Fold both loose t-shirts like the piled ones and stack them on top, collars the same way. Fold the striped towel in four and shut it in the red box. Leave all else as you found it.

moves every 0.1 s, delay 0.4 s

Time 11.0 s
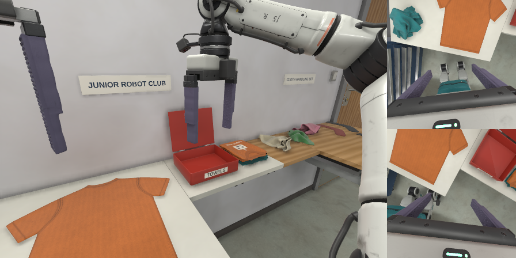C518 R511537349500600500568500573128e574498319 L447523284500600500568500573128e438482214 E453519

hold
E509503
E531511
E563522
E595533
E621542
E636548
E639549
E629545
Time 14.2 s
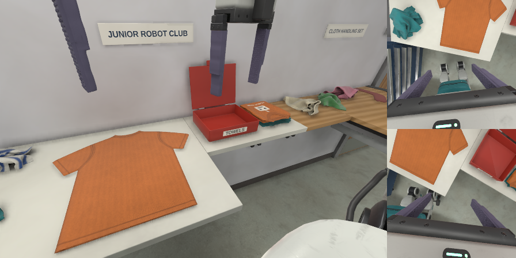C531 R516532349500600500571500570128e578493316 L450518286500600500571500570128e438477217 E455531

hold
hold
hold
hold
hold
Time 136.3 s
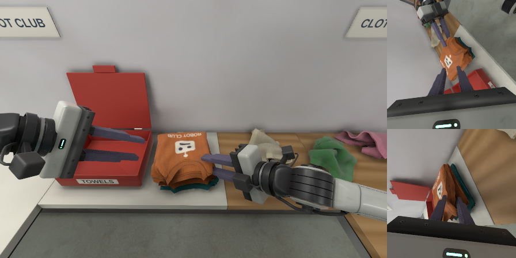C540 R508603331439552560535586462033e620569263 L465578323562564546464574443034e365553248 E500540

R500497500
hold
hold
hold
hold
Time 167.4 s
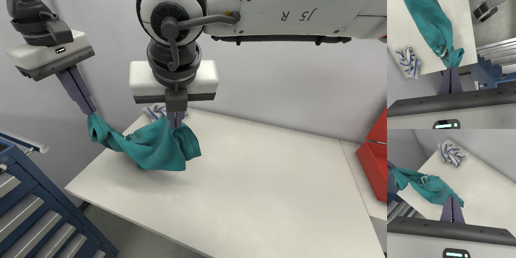C540 R489563330492589544599503512003e569505293 L431562343501599512453511412002e387519278 E500540

R520473499503509500500 L517474503504498494500
R520473500503509500500 L518474503505499493500
R520473500503509500500 L518473503504499493500
R520473499503509500500 L517473503504498492500e504490498
R520473499504509500500 L518473502504498492500
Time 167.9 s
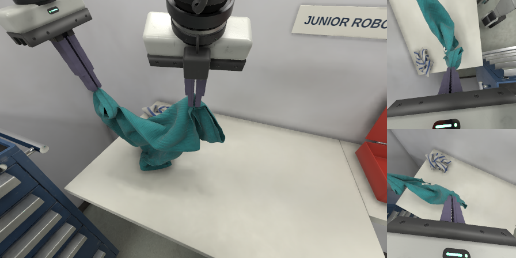C540 R501547330499587548600505495003e575498287 L440547346510598518457520412002e391513280 E500540

R520473500504509500500 L518473502505498493500
R521473500503509500500 L518474503505498493500
R521474500503509500500e506488486 L518473504504498492500
R518476499503508500500e505485483 L517475503504499493500
R511485499502505500500 L510485501503499496500
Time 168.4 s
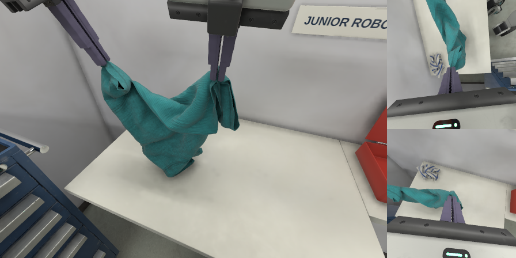C540 R512532329507584554597506478003e579491281 L450532348522594526464533413002e394508280 E500540

R504495500501502500500
hold
hold
hold
hold
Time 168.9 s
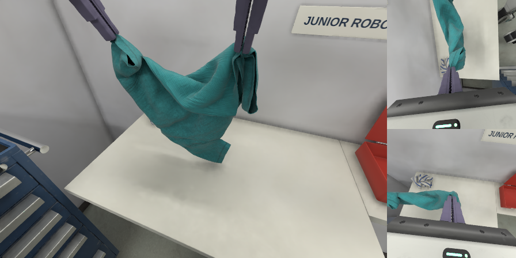C540 R520521329513582556594508466003e582485275 L457521349531589533470542414002e397504280 E500540

hold
hold
hold
hold
hold
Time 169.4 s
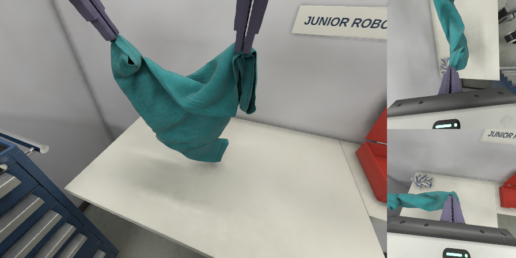C540 R521521329513582556594508466003e582485274 L457521349531589533470542414002e396505280 E500540

hold
hold
hold
hold
hold
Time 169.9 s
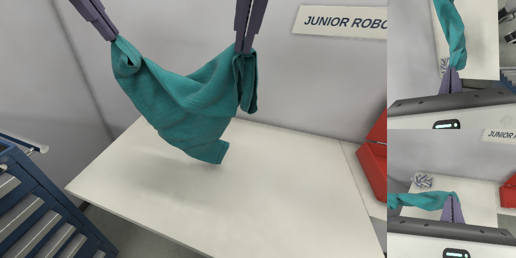C540 R521521329513582556594508466003e582485274 L457521349531589533470542414002e396505280 E500540

hold
hold
hold
hold
hold
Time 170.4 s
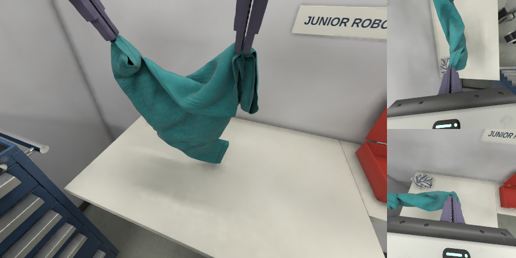C540 R520521329513582556594508466003e582485274 L457521349531589533470542414002e396505280 E500540

hold
hold
hold
hold
hold
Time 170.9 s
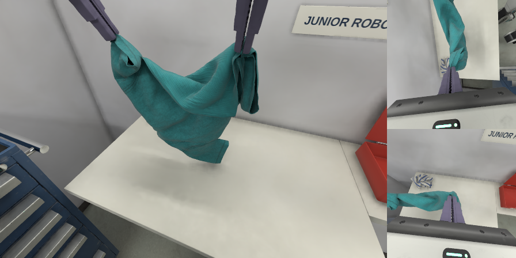C540 R520521329513582556594508466003e582485274 L457521349531589533470542414002e396505280 E500540

hold
hold
hold
hold
hold
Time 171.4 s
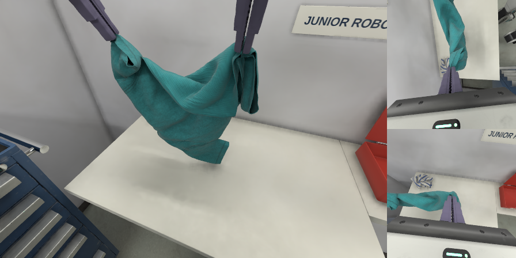C540 R521521329513582556594508466003e582485274 L457521349531589533470542414002e396505280 E500540

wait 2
B500500499
B500500492
B500500478
B500500461
R502500500 L502500500 B500500447
B500500438
L502499500 B500500435
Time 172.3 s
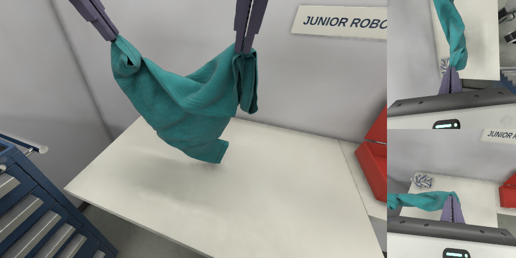C540 R521521329513582556594508466003e582485274 L457521349531589533470542414002e397505280 E500540

R500499500500501500500 B500500436
L500500500 B500500443
R500500499 B500500453
L499500500 B500500467
R499500500 B500500484
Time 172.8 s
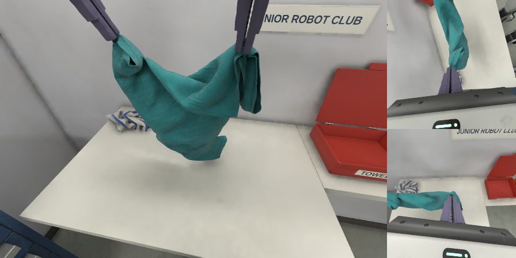C540 R521521329513582556594508466003e584485272 L458521349531589533470542414002e399504282 E500540

R498500500 L498500500
R498500500
hold
hold
hold
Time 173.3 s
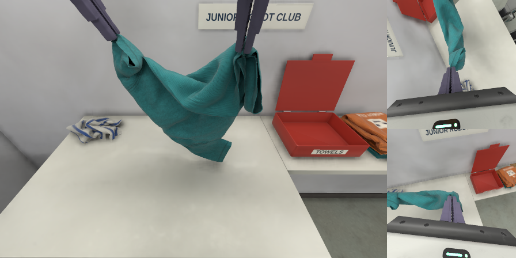C540 R521521329514582556593508465003e582485274 L457521349531589533470542414002e397504280 E500540

hold
hold
hold
hold
hold
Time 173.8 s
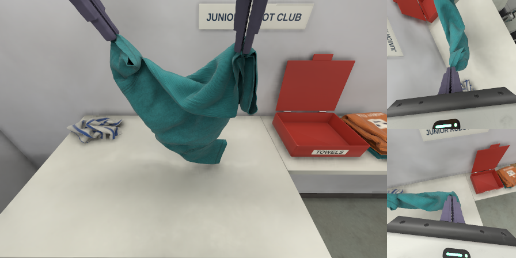C540 R520521329514582556593508465003e582485274 L457521349531589533470542414002e397505280 E500540

hold
hold
hold
hold
hold
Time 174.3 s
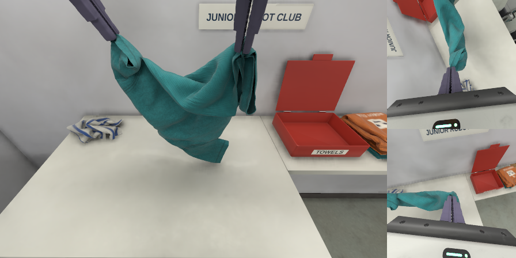C540 R521521329514582556593508465003e582485274 L457521349531589533470542414002e397505280 E500540

hold
hold
hold
hold
hold
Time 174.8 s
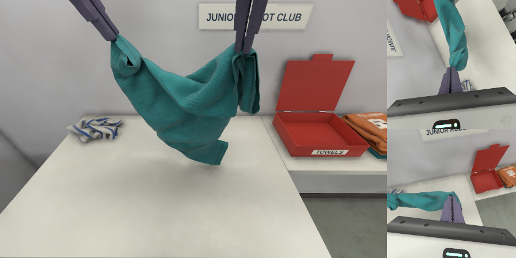C540 R521521329514582556593508465003e582485274 L457521349531589533470542414002e397505280 E500540

hold
hold
hold
hold
hold
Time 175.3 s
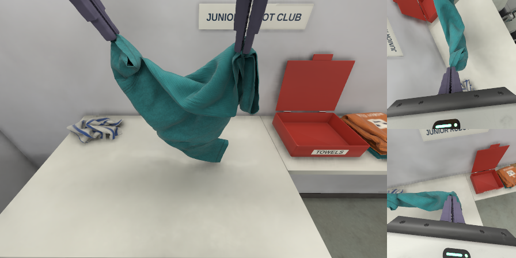C540 R521521329514582556593508465003e582485274 L457521349531589533470542414002e397505280 E500540

hold
hold
hold
hold
hold
hold
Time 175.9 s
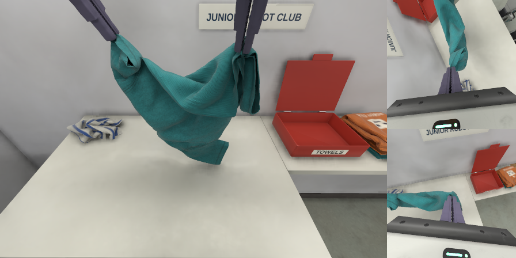C540 R521521329514582556593508465003e582485274 L457521349531589533470542414002e397505280 E500540

hold
R492498497497502506500 L496498504503502503500
R485497494495503511500 L493496509505503505500
R482497494494503513500 L491496510506504506500
R482496494494504514500 L491496510506504506500
R482496494494504514500 L491496511507503506500
R482496493494503513500 L492496510507503506500
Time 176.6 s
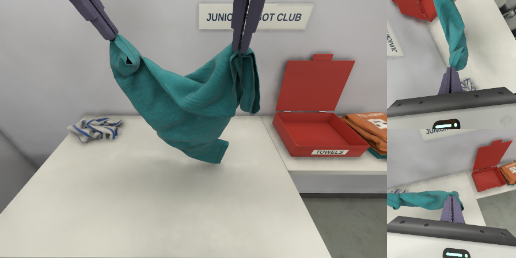C540 R518520328510584553592513463003e582485275 L456520350529589535467544416002e397504280 E500540

R483496494494503513500 L492496510506504506500
R483496494494504513500 L491496510506504506500
R483496494494504514500 L491497510506504507500
R482496494494504514500 L491497510506504507500
R482496494494503513500 L492496510506503506500
